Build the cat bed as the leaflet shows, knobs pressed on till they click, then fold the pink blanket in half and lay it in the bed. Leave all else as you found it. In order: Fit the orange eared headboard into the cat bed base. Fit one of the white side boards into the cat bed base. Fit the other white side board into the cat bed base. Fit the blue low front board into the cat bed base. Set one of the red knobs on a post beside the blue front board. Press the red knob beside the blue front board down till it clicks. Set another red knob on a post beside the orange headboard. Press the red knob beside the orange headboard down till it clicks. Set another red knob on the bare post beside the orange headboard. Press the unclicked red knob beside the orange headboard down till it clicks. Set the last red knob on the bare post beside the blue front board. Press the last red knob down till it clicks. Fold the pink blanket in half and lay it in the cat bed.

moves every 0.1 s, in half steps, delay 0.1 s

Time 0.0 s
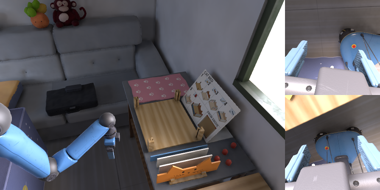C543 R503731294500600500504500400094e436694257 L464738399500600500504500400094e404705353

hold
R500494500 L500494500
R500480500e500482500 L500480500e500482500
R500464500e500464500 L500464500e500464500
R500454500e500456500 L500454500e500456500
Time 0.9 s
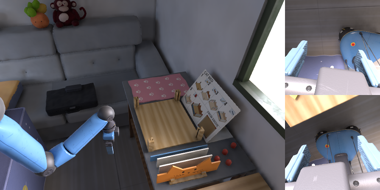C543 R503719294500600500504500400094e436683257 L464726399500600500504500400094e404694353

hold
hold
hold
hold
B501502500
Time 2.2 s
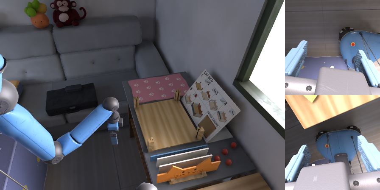C543 R508719308500600500505500400094e442682273 L467726413500600500505500400094e408693368

B522546509
B523550510
B525553511
B527556511
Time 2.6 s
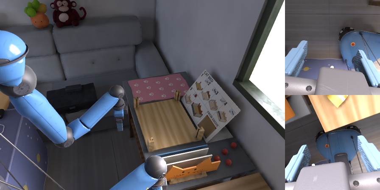C543 R516719332500600500508500400094e451682296 L472726435500600500508500400094e415693389

B528559512
B528562512
B529563512
B530565513
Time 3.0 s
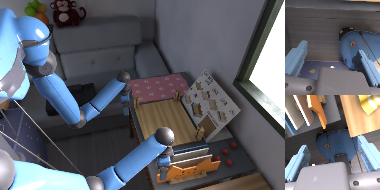C543 R525719363500600500512500401094e462682325 L478726464500600500512500401094e422693417

B530566513
B530566513
B531565513
B531565513
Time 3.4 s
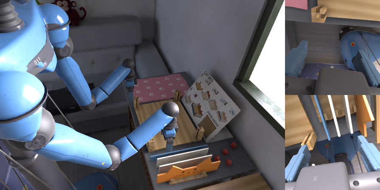C543 R535719402500600500516500401094e472682358 L483726502500600500516500401094e429693448

B530564512
B528562512
B528560512
B527558512
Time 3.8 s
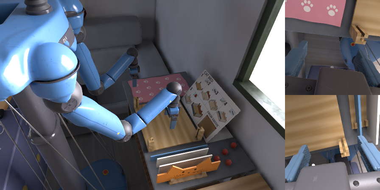C543 R542719433500600500519500402094e482682390 L487726531500600500519500402094e435693479

B526555511
B524551510
B522547509
B520544509
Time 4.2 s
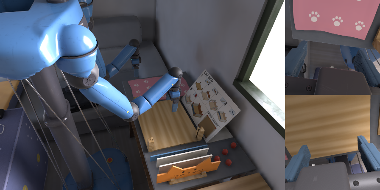C543 R548719468500600500523500403094e488682419 L489726563500600500523500403094e439693506

B518539508
B516535507
B514530506
B512524505
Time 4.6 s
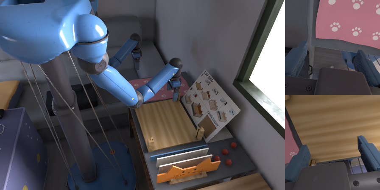C543 R550719488500600500525500403094e493682440 L489726582500600500525500403094e441693525

B509518504
B506513502
B504508501
hold
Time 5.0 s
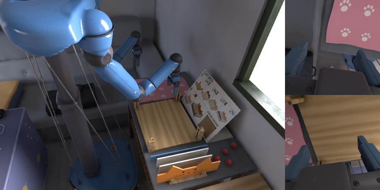C543 R552719501500600500527500404094e495682450 L490726594500600500527500404094e442693535

hold
R501504472500500500460
R503508446500500500460
R508514422500500500460
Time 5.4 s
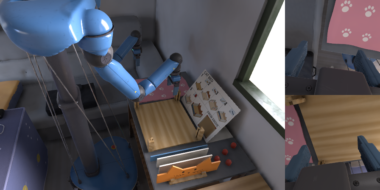C543 R552719500500600500527500404094e494683449 L490726595500600500527500404094e442693536

R509518404
R509520396500502500460
R509518396500502500460
R509518396498502500467
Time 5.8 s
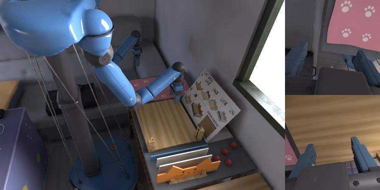C543 R554723480500600500526500403063e490687439 L490726595500600500527500404094e442693536

R509518394
R509518396
R509518396
R509518396
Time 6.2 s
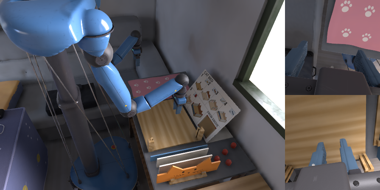C543 R556727457500600500525500403030e485691429 L490726595500600500527500404094e442693536

R509518396
R509520394500502500500
R509518396
R509518396
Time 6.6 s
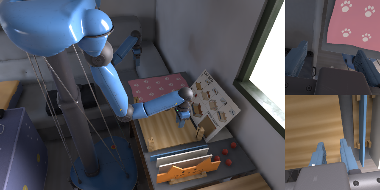C543 R558731434500600501525501403030e481692423 L490726595500600500527500404094e442693536

R509518396
R509518396
R509520394498502500500
R511518394
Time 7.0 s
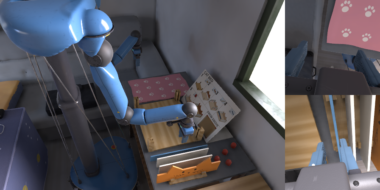C543 R560735411500600501525501403030e482692418 L490726595500600500527500404094e442693536

R511518396
R511518396
R509518402
R506524432
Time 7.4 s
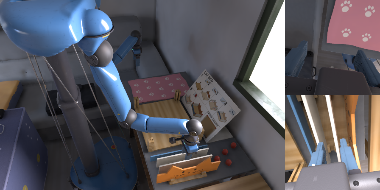C543 R562739388500600501524501403030e486690412 L490726595500600500527500404094e442693536

R505530464498502498500
R502520486
hold
hold
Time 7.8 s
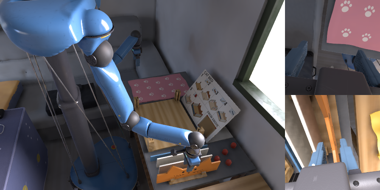C543 R563745378500600500523500403030e489689409 L490726595500600500527500404094e442693536

R500500500
R502500500
R512492504
R520488509500498502500
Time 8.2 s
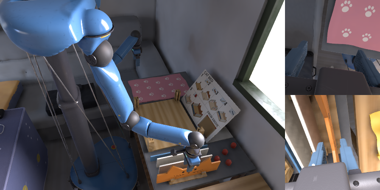C543 R563745378500600500523500403030e489689409 L490726595500600500527500404094e442693536

R516500506
R510512504
R504510502
hold
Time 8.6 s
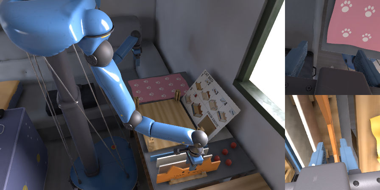C543 R566745379499600500524500403030e492688408 L490726595500600500527500404094e442693536

hold
R500500500
R500504500
R500518500
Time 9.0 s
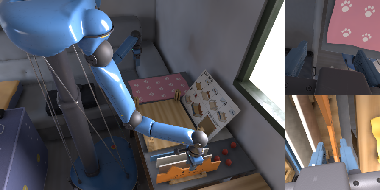C543 R566745379500600500524500403030e492688408 L490726595500600500527500404094e442693536

R500534500500500498500
R500550500
R498558500
R500550500
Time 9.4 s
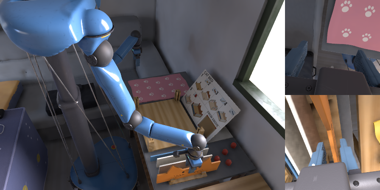C543 R566753379500600500524500403030e492688408 L490726595500600500527500404094e442693536

R500536500
R500520500
hold
hold
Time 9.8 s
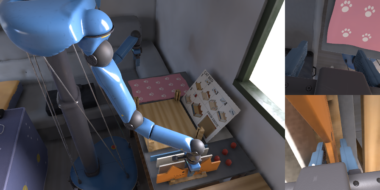C543 R566761379500600500524500403030e493688408 L490726595500600500527500404094e442693536

hold
R498500500500502500470
hold
R500500500500500500500
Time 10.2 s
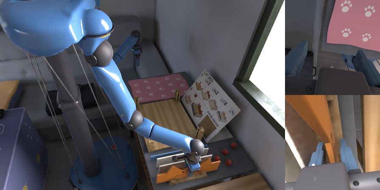C543 R566761379500600500523500403030e493688408 L490726595500600500527500404094e442693536

hold
R500498500
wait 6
R500496502
hold
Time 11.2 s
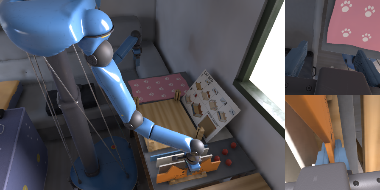C543 R566761379500600500523500403012e493688408 L490726595500600500527500404094e442693536

R500498500
hold
R500494500
R500472500
R500444500
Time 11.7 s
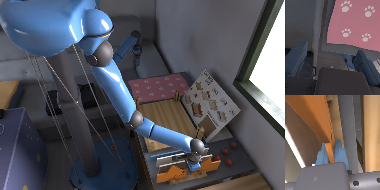C543 R566761380500600500523500403012e492688408 L490726595500600500527500404094e442693536

R500416504500502500500
R500398512500504500500
R503398530500512500500
R507410548502520500500
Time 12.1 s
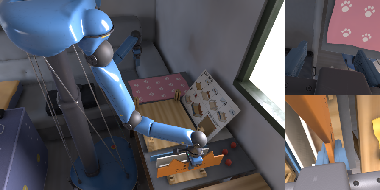C543 R566744381501600500522499402012e491688409 L490726595500600500527500404094e442693536

R510438568502528500500
R514466584500534500500
R513486590500536500500
R513496590502536500500
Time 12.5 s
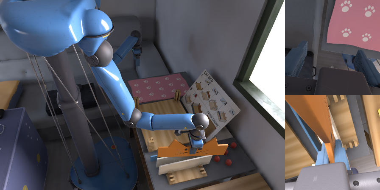C543 R568730392501600500505500400012e492689413 L490726595500600500527500404094e442693536

R511500590502536498500
R512498588500536498500
R512498588500536498500
R514498588502536498500
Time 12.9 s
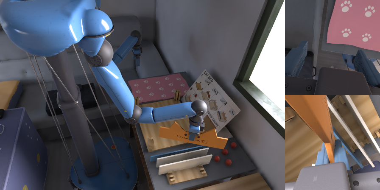C543 R571730414502600499473499404012e492689419 L490726595500600500527500404094e442693536

R512500588502536500500
R512498588500536500500
R514498588500536498500
R512498588500538498500
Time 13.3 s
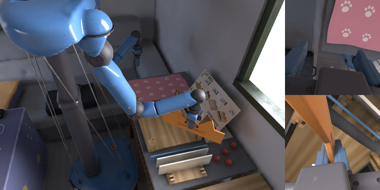C543 R574730434502600498448500415012e495687425 L490726595500600500527500404094e442693536

R512498588500538498500
R512498588500536498500
R514496588500536498500
R512498588500536500500
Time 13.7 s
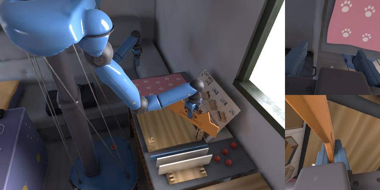C543 R577730454503600497426500433012e500684432 L490726595500600500527500404094e442693536

R512498588500536500500
R512498586500536498500
R512496584500534498500
R510498578502532498500
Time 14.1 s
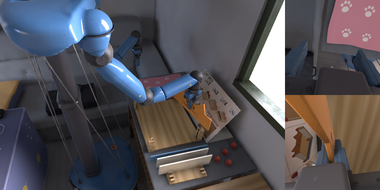C543 R580730473502600495410500456012e506679442 L490726595500600500527500404094e442693536

R506508554502522500500
R503518528500512500500
R502514510
hold
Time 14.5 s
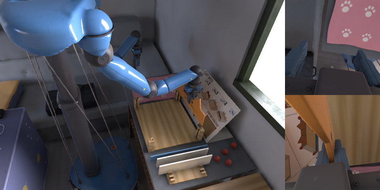C543 R581732486501600495404500473012e511674449 L490726595500600500527500404094e442693536

hold
hold
R498504500500502500500
R498512502
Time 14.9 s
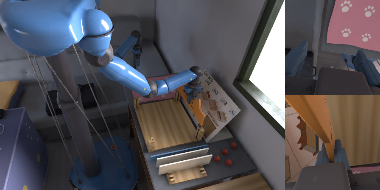C543 R581733486502600495404500473012e511673449 L490726595500600500527500404094e442693536

R498522506
R498528510
R498528506502500502500
R498526500506500502500
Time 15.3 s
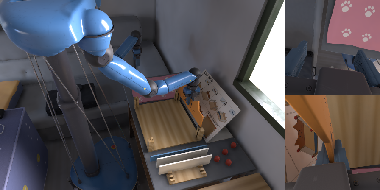C543 R581737487501600495403500474012e511673450 L490726595500600500527500404094e442693536

R500538498506500500500
R500554498506500500500
R500568498
R500576498
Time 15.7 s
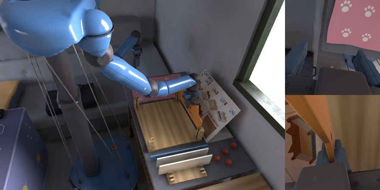C543 R581747487500600499403500474012e512672449 L490726595500600500527500404094e442693536

R500558498
R500530500
R500510500
R500500500
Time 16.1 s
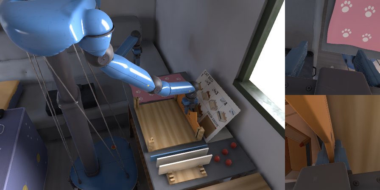C543 R581759487500600500403500474012e517668451 L490726595500600500527500404094e442693536

hold
hold
R500502498500500502518
hold
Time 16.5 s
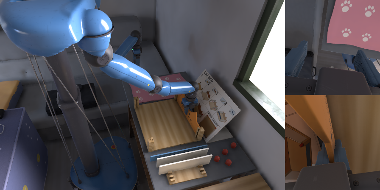C543 R581759487501600500403500474012e517667451 L490726595500600500527500404094e442693536

hold
hold
R500500500
hold
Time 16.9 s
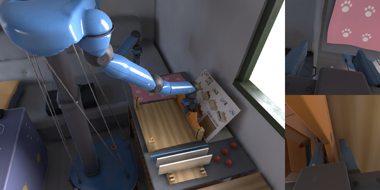C543 R581760486500600500403500474029e518667452 L490726595500600500527500404094e442693536

hold
hold
R500474500
R500446500
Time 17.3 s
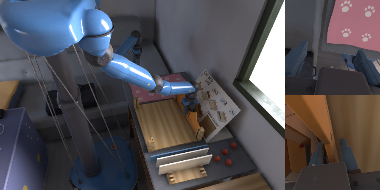C543 R581760487500600500403500474030e518667452 L490726595500600500527500404094e442693536

R498422496
R496406492500498500500
R495402478500490500500
R493408462500482500500
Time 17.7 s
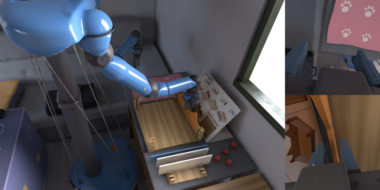C543 R581744486500600500404500473030e511674448 L490726595500600500527500404094e442693536

R490436444498474502500
R486464430498468502500
R486486422500466502500
R486500422500464500500
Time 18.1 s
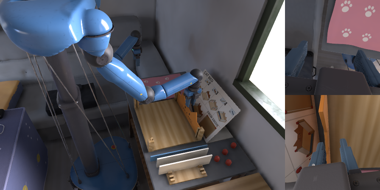C543 R579729475500600500410500456030e506679441 L490726595500600500527500404094e442693536

R484506422498464500500
R484506422498464500500
R484506424500464502500
R486506424500466502500
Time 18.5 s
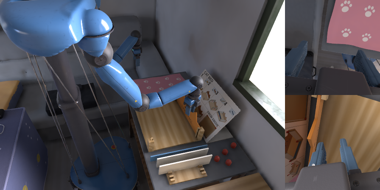C543 R576730457501600500425500434030e500684433 L490726595500600500527500404094e442693536

R486506424500466500500
R486508424498464500500
R486506424498464500500
R486504424500466500500
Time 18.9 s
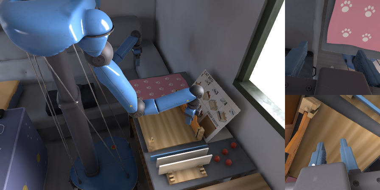C543 R573731443500600501443501418030e495687426 L490726595500600500527500404094e442693536

R484506424500466500500
R486506424498464500500
R486506424498464500500
R486506424500466500500
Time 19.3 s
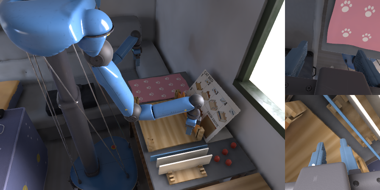C543 R569732424500600500470500405030e491689421 L490726595500600500527500404094e442693536

R486506424500466500500
R486506426498464500500
R486506424498464500500
R486508426500466500500
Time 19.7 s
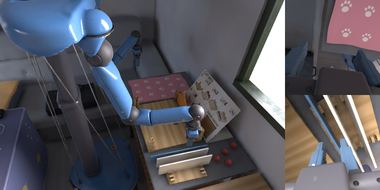C543 R566734407500600501497501400030e488690417 L490726595500600500527500404094e442693536

R486522432500468500500
R490538442498474500500
R493548466498484500500
R496544488
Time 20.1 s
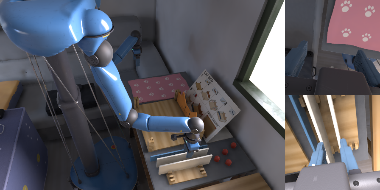C543 R563739392500600501520501402030e487690413 L490726595500600500527500404094e442693536

R498526498
R500508500
hold
hold
